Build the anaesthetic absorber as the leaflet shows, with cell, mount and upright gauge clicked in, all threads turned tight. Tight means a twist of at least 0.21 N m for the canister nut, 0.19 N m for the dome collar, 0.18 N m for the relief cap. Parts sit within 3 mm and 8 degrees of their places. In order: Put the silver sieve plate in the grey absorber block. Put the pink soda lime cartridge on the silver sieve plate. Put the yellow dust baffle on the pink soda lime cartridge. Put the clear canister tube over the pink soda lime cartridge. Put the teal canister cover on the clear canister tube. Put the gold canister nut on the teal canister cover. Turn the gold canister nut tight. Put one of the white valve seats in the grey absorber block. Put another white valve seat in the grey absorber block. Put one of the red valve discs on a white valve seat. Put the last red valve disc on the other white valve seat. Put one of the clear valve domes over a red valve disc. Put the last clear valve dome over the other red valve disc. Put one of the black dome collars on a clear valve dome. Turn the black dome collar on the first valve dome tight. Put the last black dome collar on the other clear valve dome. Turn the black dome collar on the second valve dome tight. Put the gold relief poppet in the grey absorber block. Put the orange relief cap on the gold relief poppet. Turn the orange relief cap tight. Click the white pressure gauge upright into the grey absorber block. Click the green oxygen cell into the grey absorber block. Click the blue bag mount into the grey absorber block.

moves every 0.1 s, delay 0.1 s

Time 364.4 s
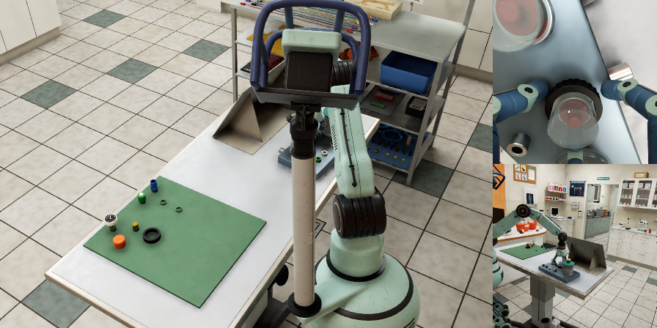C540 R562787637500600500502500600060t500462647i533519646m467519647e569680562

R500500500500501500500t500506500i496498500m504497500
R500500500500504500500t500500499i496498500m500499500
R500500501500521500500t500504499i497498499m503498499
R500500501500538500500t500509497i491495497m510494497
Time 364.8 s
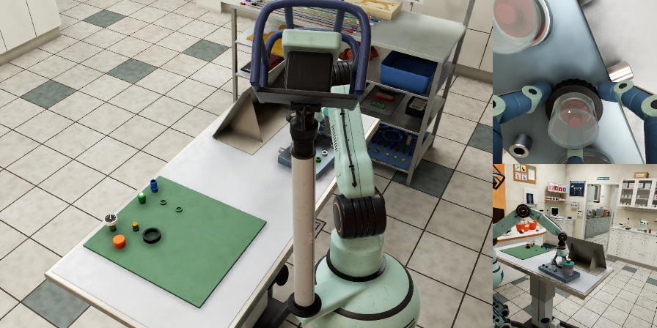C540 R562787637500600500509500600053t500465647i529517647m470518647e569680562

R500500500501546500500t500515496i485492495m516490494
R500500500501548500500t500516495i484492494m517490493
R500500500501548500500
R500500500500547500500i485491494
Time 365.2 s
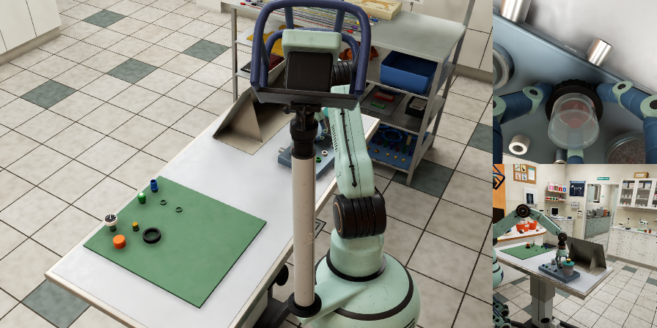C540 R562787637500600500570500571050t500467647i528516646m472517646e569680562

R500499501500539500500m516489494
R500499501500530500500
R500499500501526500500
R500499500501526500500
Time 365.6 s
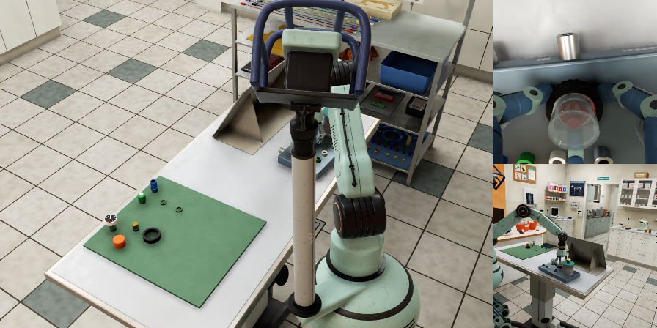C540 R562787637500600500597500525050t500467646i528516646m471517646e569680562

R500499501500526500500
R500500501500525500500i484492494m515487494
R500499501501525500500
R500500500500499500500
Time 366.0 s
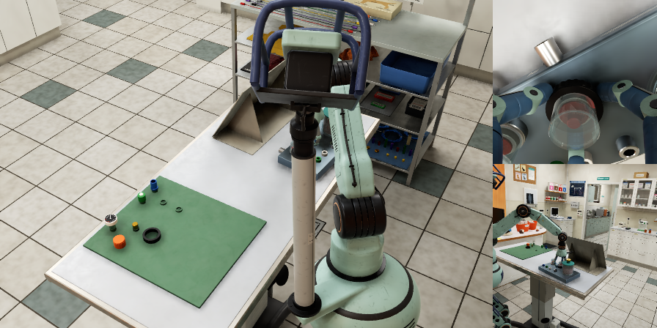C540 R562787637500600500599500487050t500467646i529515646m472518646e569680562

hold
hold
hold
hold
R500499500500513500500t500514496i486489495
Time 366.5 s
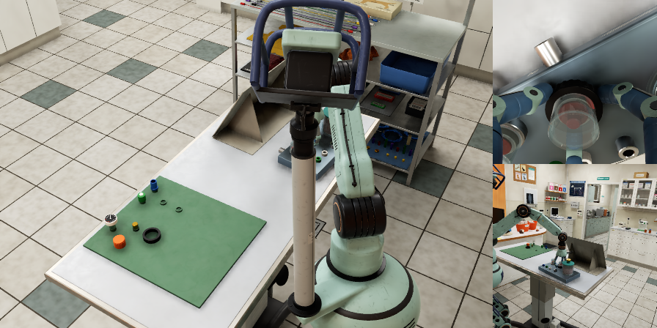C540 R562787637500600500600500492050t500467646i527517646m470516646e569680562

R499499500500525500500
R499499500500519500500
Ri482493494m513485494
hold
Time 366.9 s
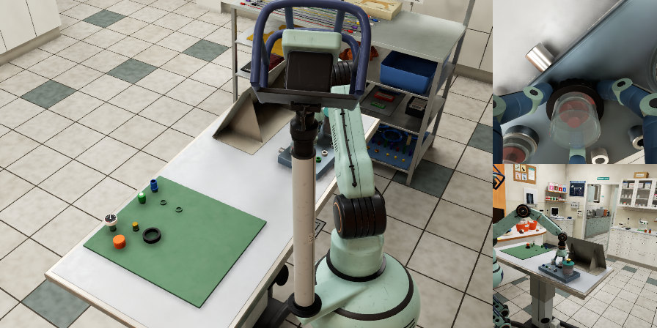C540 R562787636500600499595500470050t500467647i530514646m474519646e569680562

Ri481494494m512484494
Rt500511497i485495496m509488496
R500499501500499500500t500504499i495498499m503496499
R500499501500496500500t500499500i501500500m499501500
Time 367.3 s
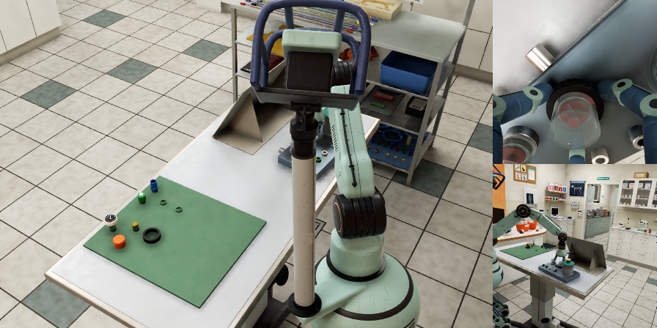C540 R562787636500600500595500470050t500467647i530515647m473519646e569680562

R500499501500495500500t500497500i503501500m498502500
R500500500500495500500t500496500i504502500m497502500
R500500500i503501500
Rm498501500
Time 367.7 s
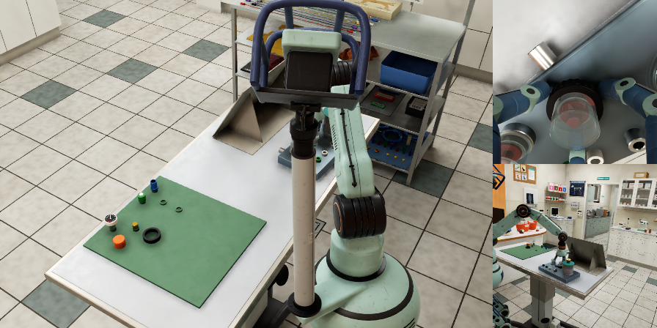C540 R562787637500600500597500477058t500463647i533517647m470521647e569680562

Rt500499500i500501500m498499500
Ri500502500m498498500
R500498500t500496500i503504500m495500500
R500488500
R500476500
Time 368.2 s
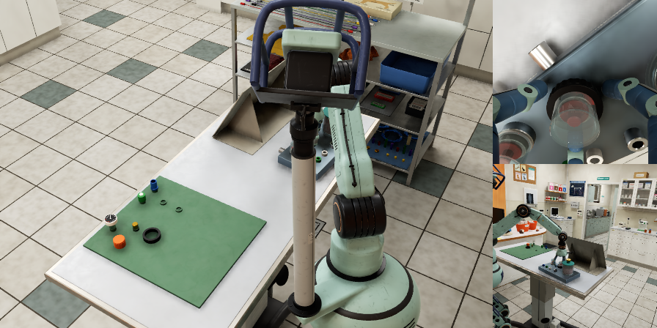C540 R562786637500600499597500477064t500460647i535520647m466520647e569680562

R500467499i501501500
R498465497m499500500
R490471489
R481480479500497500500
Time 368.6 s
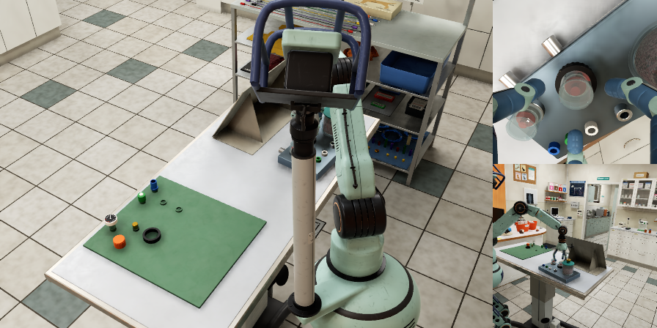C540 R561772636500600500597500477068t500458647i536521647m464521647e569675557

R472490468500485500500
R465497459500472500500
R461502454499469500500
R460505453499471500500
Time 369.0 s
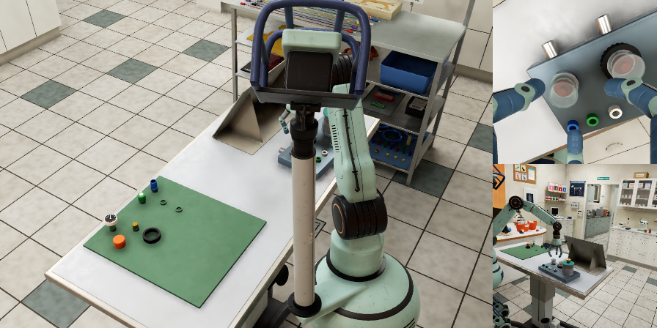C540 R548769620500600501600500505068t500458647i536521647m464521647e566667546

R459506452499473500500
R459506452499472501500
R458507453499471501500
R456507454499469500500
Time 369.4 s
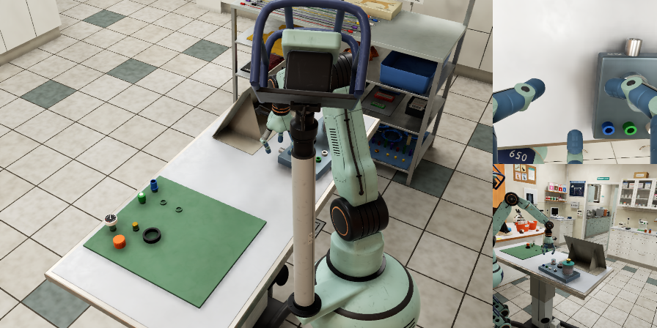C540 R530771600500600501589499546068t500458647i536521647m464521647e561661535

R455506456499469500500
R454506456499470501500
R453506457499472501500
R453507458499473501500
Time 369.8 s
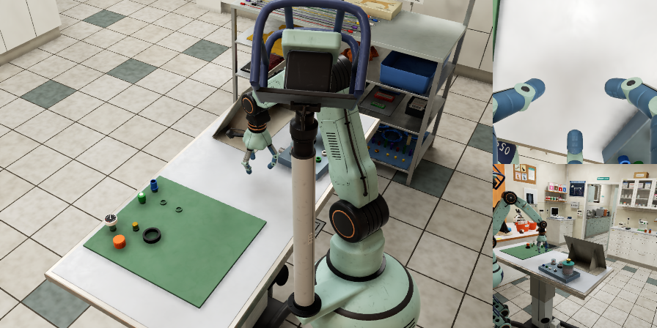C540 R511774580501600501559499581068t500458647i536521647m464521647e556659527

R452507460499473501500
R450507461499474501500
R449506461499475501500
R448507462499476501500
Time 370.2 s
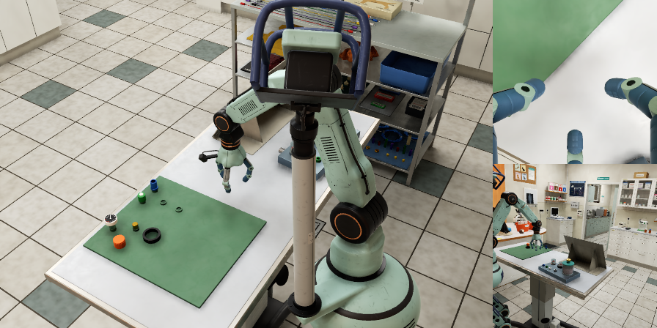C540 R490777562501600501523499597068t500458647i536521647m464521647e547660524

R448507463499476501500
R448507463499477500500
R447506463499478500500
R446507464499478501500
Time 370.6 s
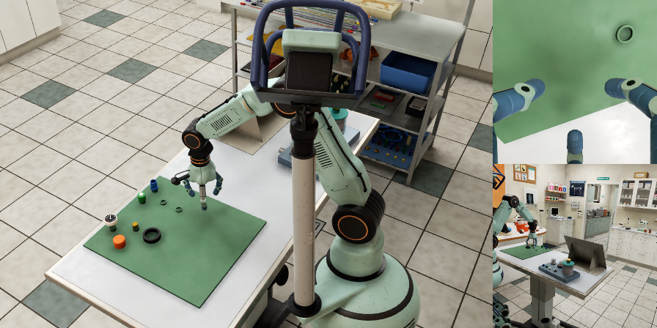C540 R467780546501600500487500599068t500458647i536521647m464521647e535665521

R447507465499478501500
R447507465500479501500
R449506467500480501500
R453506470499480501500
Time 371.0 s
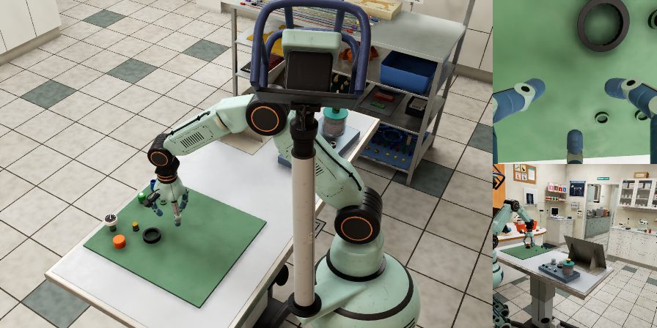C540 R445782530501600500456500590068t500458647i536521647m464521647e520674516

R464505478499484501500
R475504485500489501500
R488501492500494501500
R496500497
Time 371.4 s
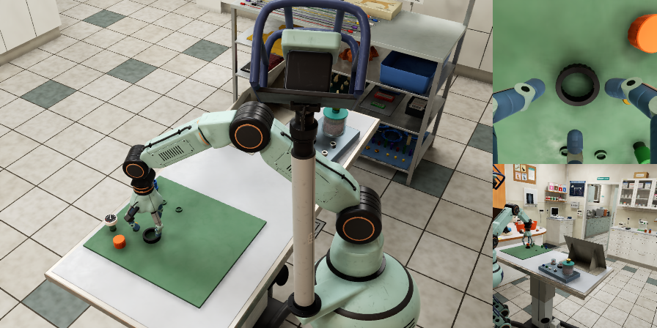C540 R431784521501600500438500578068t500458647i536521647m464521647e509684511

hold
hold
R500513502
R500524503
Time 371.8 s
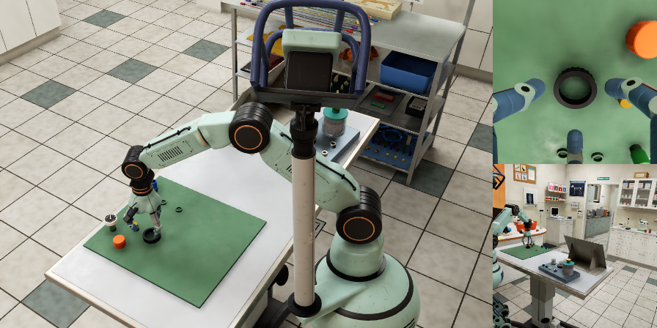C540 R430785521500600500437500578068t500458647i536521647m464521647e508684511

R500525502
R500518500
R500510500
hold
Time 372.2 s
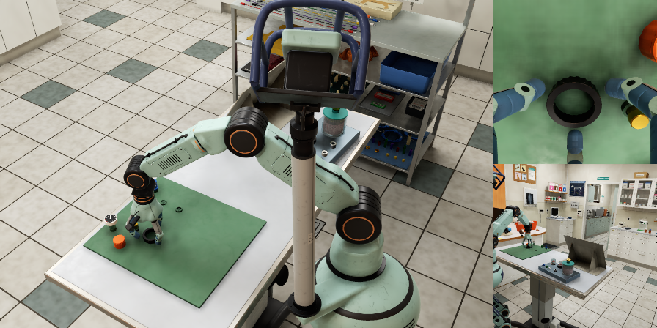C540 R430794522500600500438500578068t500458647i536521647m464521647e506688512

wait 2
Rt500505500i495497500m504497500
hold
Rt500505500m505497500
Rt500505500i495497500m505498500
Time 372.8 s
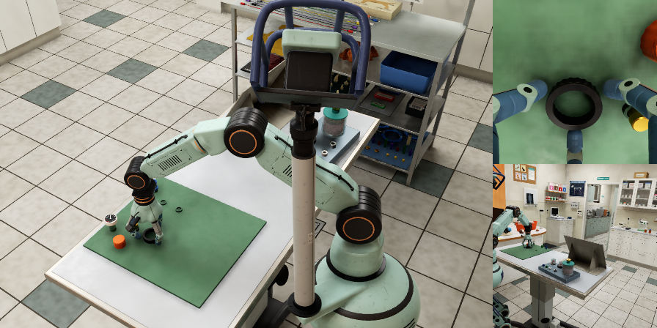C540 R430794522500600500438500578061t500462647i533519647m466519647e505689512

Rt500505500i495497500m505498500
Rt500505500i495497500m505497500
Rt500503499i497498499m503498499
Rt500507498i491495497m509495497
Rt500512496i485492494m515491494
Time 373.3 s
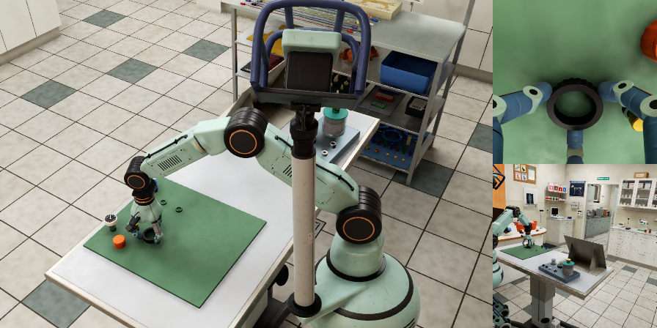C540 R430794522500600500438500578052t500466647i530517647m470517647e505689512

Rt500513496i484491494m516491494
R500494500
R500483500
R506476504
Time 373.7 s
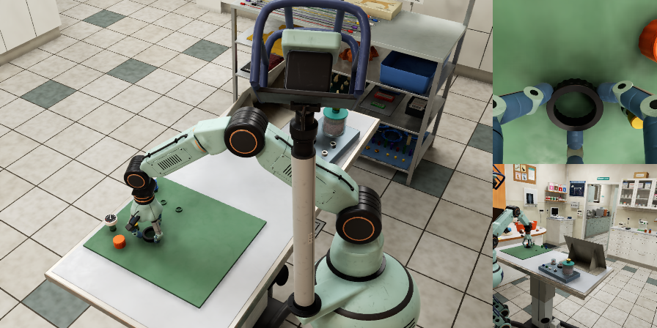C540 R430793522500600500438500578050t500467646i529516646m471517646e506688512

R515475512
R525478520500497500500
R532483527500490500500
R534489528500481499500
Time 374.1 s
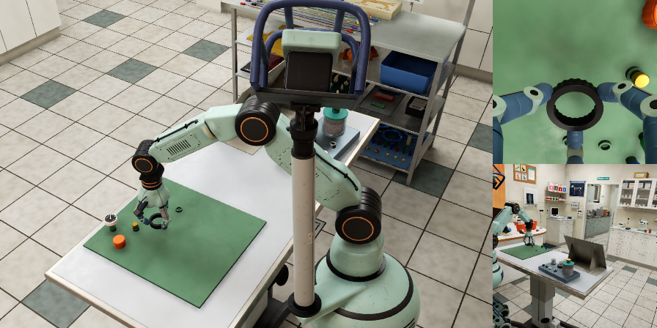C540 R438783528499600500434499575050t500467646i529516646m471517646e513680514

R531494525500472499500
R532496527500467499500
R541495533500468499500
R547494538500470499500
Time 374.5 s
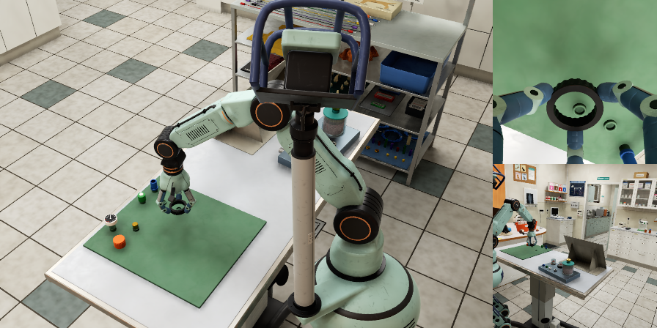C540 R453780540500600500409500542050t500467646i529516646m471517646e523672518

R550493540500470499500
R549494540500471499500
R548494539500471499500
R547494539500471499500
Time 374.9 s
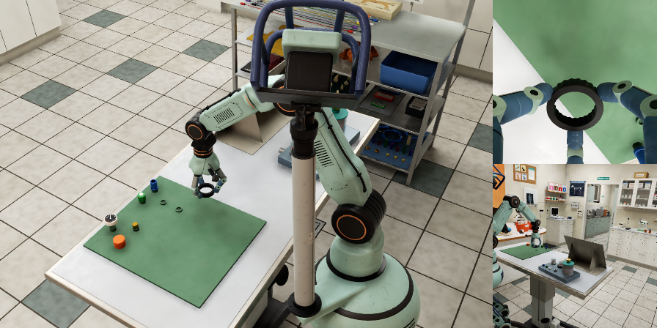C540 R474777557499600500400499500050t500467646i529516646m471517646e536665523

R548494540500471499500
R549494540500471499500
R549494540500471499500
R549494540500471499500
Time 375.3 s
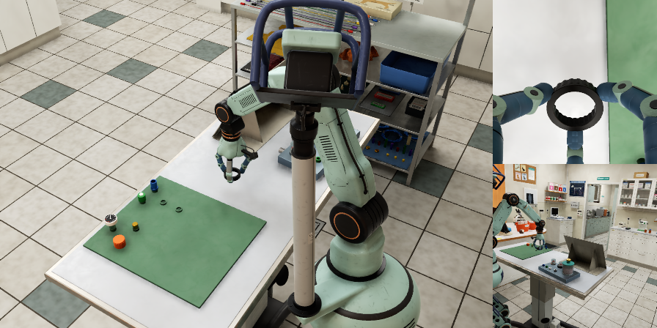C540 R495775574499600499409499458050t500467646i529516646m471517646e547661527

R549494541500471499500
R548494540500471499500
R548494541501471500500
R549494541501471500500
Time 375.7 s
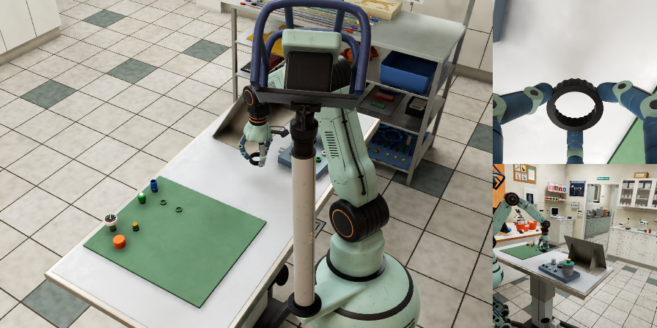C540 R516772592500600499436499423050t500467646i529516646m471517646e555660531

R548494540500471499500
R542495535500469499500
R533497528501466499500
R527498524501472499500
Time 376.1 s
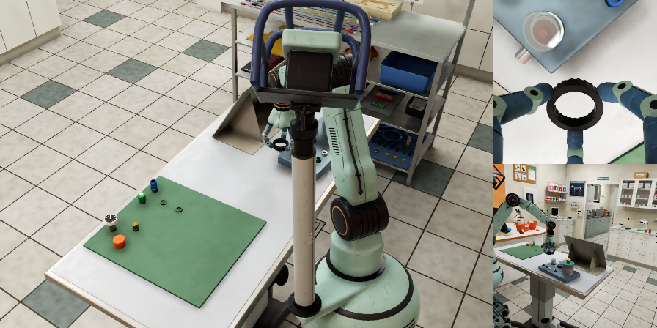C540 R536770608499600499476499403050t500467646i529516646m471517646e561662537

R530500525500483499500
R528505523500493500500
R519511516
R510511508
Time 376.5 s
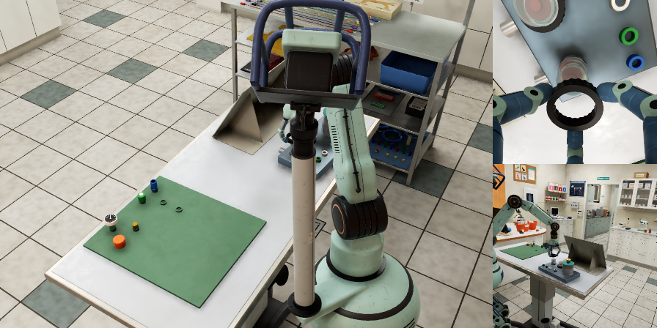C540 R547771617500600499498499400050t500467646i529516646m471517646e564665543

hold
hold
hold
R500500500
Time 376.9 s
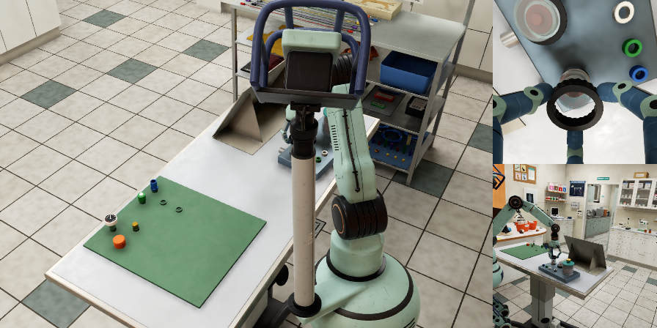C540 R549773619500600500498500400050t500467646i529516646m471517646e565666545

hold
R500502500
R500505500
R500506500
R500505500
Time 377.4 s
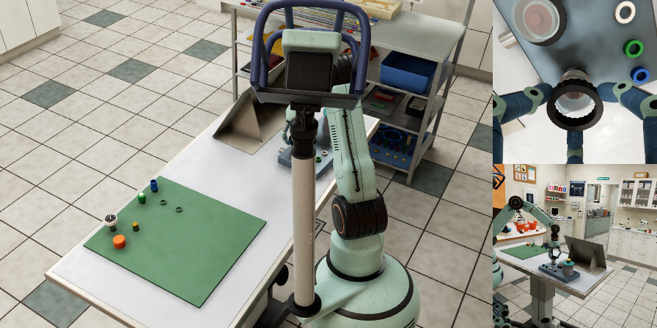C540 R549774619500600500498500400050t500467646i529516646m471517646e565667546

R500505500
R500506500
R500506500
R500506500
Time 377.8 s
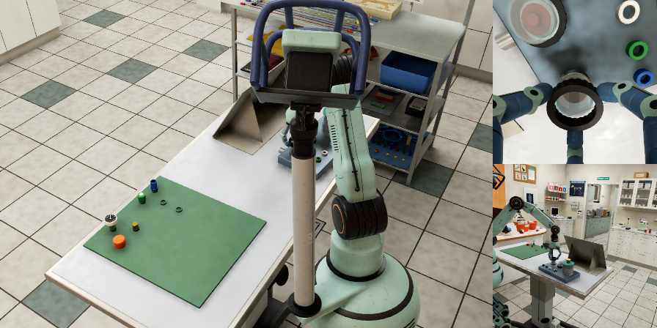C540 R549777619500600500498500400050t500467646i529516646m471517646e565667547

R500505500
R500505500
R500505500
R500506500
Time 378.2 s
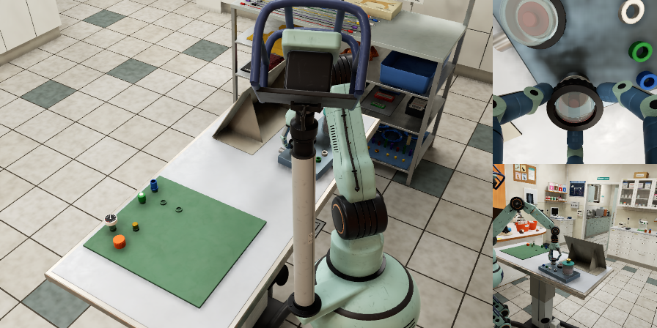C540 R549779619500600500498500400050t500467646i529516646m471517646e564668548

R500505500
R500505500
R500505500
R500506500i484493494m515490494
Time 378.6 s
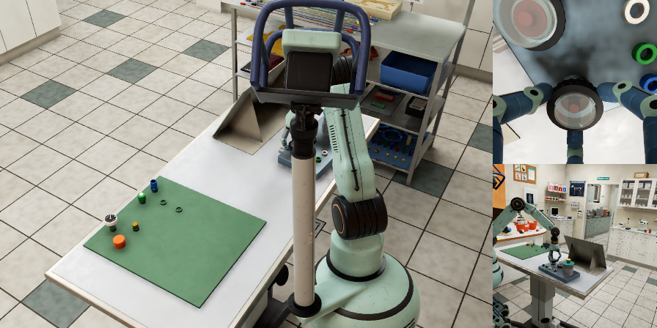C540 R549781619500600500498500400050t500467646i529516646m471517646e564669549

R499506500
R499505500
R500505500
R501505500
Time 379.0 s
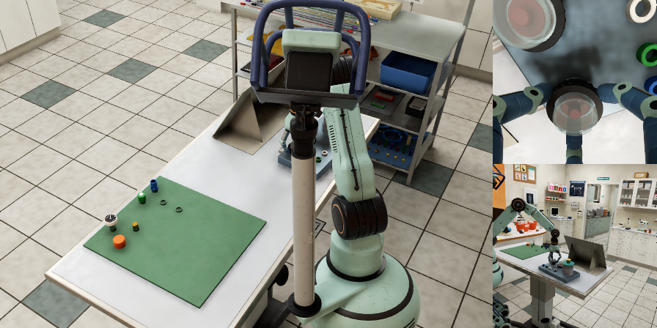C540 R549784619500600500498500400050t500467647i528517646m470516646e564670550

R500505500i486492495m516492494
R500505500
hold
hold
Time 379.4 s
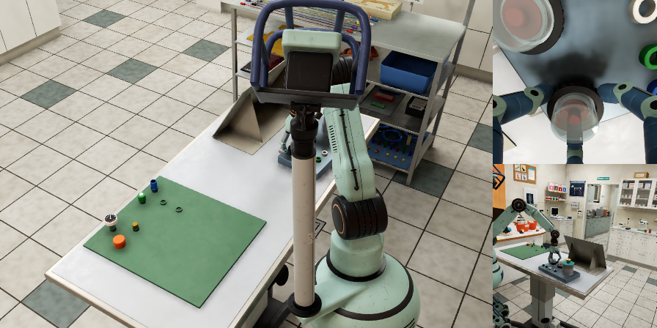C540 R549786619500600500498500400050t500468646i528517646m471517646e564670551

R500501500500521500500
R500501500500543500500
R500501500500552500500t500511496m514491495
R500500500500552499500
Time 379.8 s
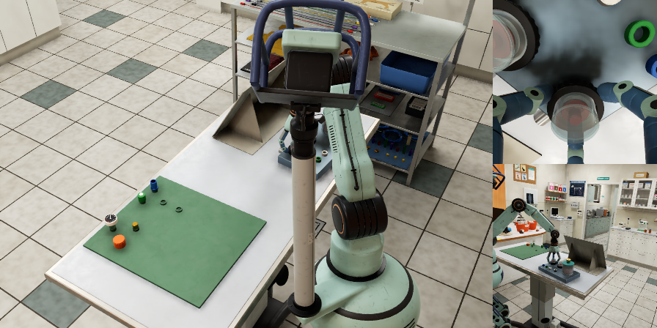C540 R549786619500600500459500409050t500468646i529517646m471518646e564670551

R500500500500553499500
R500501500500552500500
R500501500500553500500
R500501500500552500500
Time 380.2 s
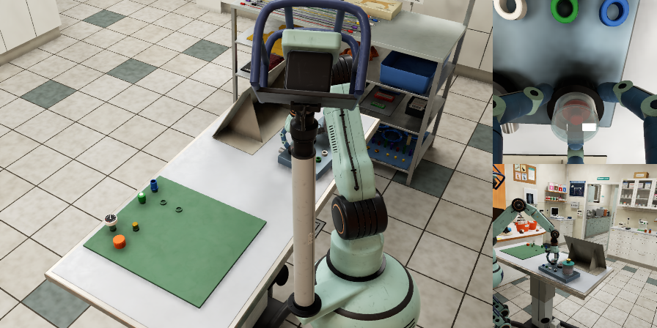C540 R549786619500600500407500464050t500468646i529517646m471518646e564670551

R500501500500552500500
R500500500500552500500
R499500500500552499500
R499501500500552499500
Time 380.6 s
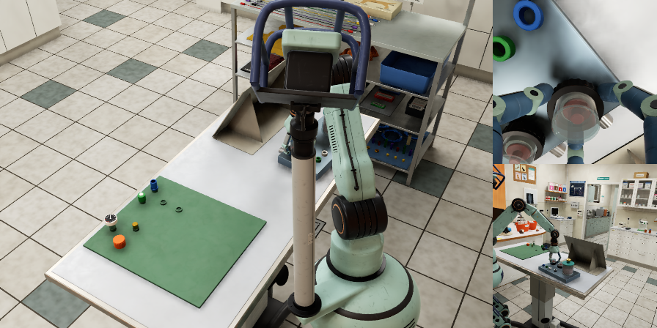C540 R549786618500600500409500541050t500468646i529517646m471517646e564670550

R500501500500552500500
R500500500501552500500
R500500500500551500500
R499501501500551500500
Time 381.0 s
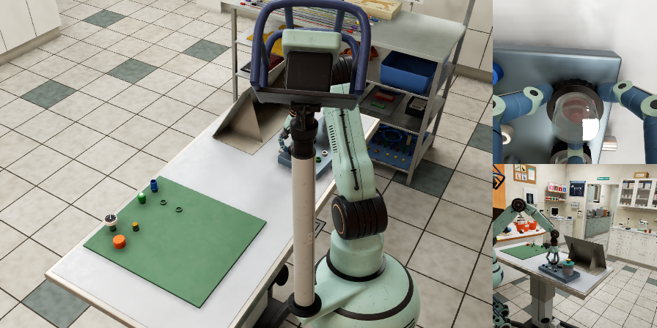C540 R549786618500600500463500593050t500467646i529516646m471517646e563670550

R500501501500553500500
R500500500500552500500
R500500501500552500500
R500501501501552500500
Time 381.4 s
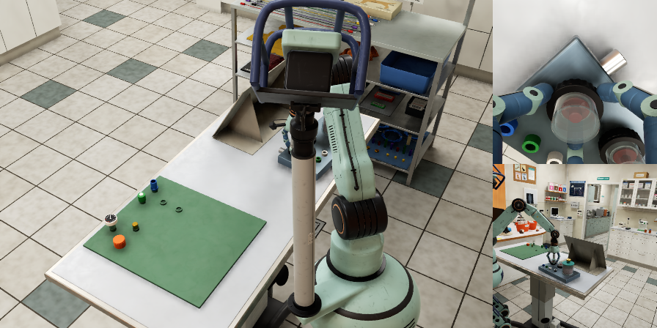C540 R549786618500600500539500592050t500467646i529516646m471517646e563670551

R500501500501551499500t500511497i486494496
R500500500500552500500
R500500501500553500500
R500501501500552500500
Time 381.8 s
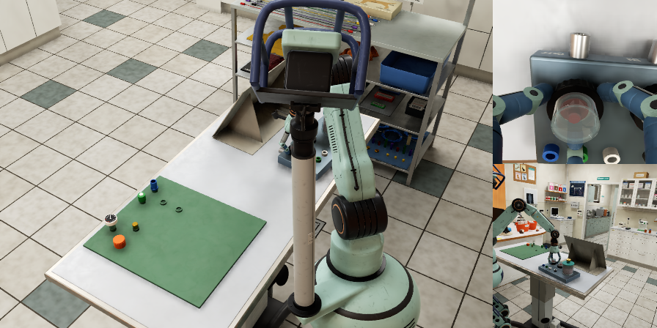C540 R549786619500600500593500538050t500467646i528517646m471517646e563670551

R500501501500552500500
R500501501500552500500
R500501501500552499500
R500500500500552499500
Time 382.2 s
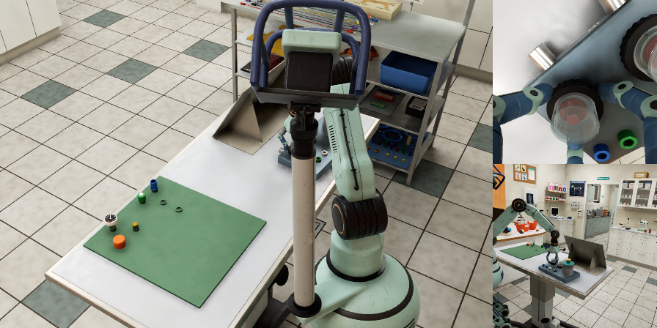C540 R549786619499600500593500462050t500468646i528517646m471517646e564671551

R500500500501553499500
R500501501501549500500
R500501500500531500500
Rt500510497i485492495m513491496
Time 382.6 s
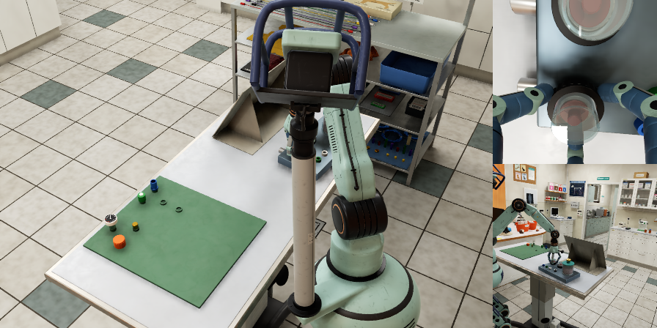C540 R549786619500600500545500411050t500468646i528517646m471518646e563671551

R500500500500502500500
hold
Rt500507498i489494497m511493497
Rt500503499i496498499m504498499
R500501500500496500500t500499500i501501500m499501500
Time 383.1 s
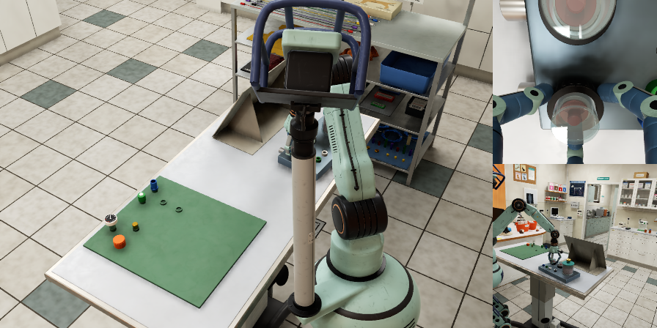C540 R549786619500600500541500409050t500468646i528517646m471517646e564671551

R500501500500476500500t500497500i503502500m497502500
R500501500500455500500t500497500i503501500
R500500500500446500500
R500500500500445500500t500498500i502501500
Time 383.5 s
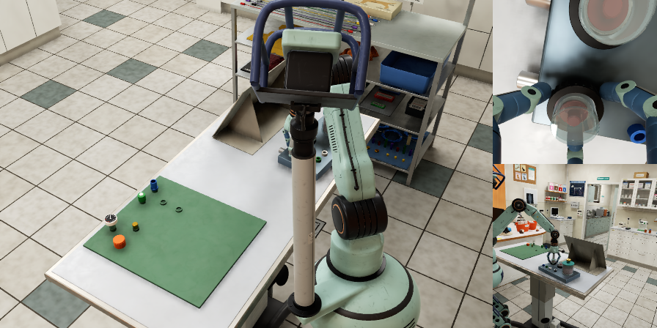C540 R549786619500600500570500428056t500465646i531519647m468519646e563671551

R500500500499444500500t500498500
R500500500499444500500i501500500
R500500500500445500500
R500500500500445500500m499500500
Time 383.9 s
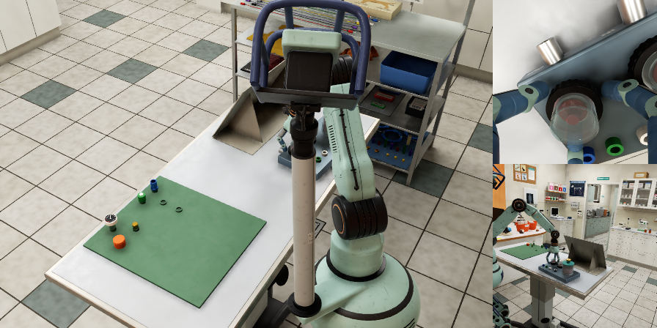C540 R549786619500600500600500503060t500462646i533519647m468519646e563671551

R500500500500444500500
R500500500499444501500
R500500500499444501500
R500500500500444500500
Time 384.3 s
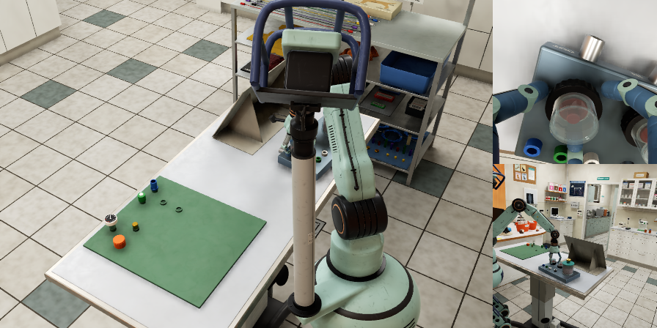C540 R549786619500600500565500576060t500462646i533519647m467519646e563671551

R500500500500444500500
R500500500499444500500
R500500500499444500500
R500500500500444500500
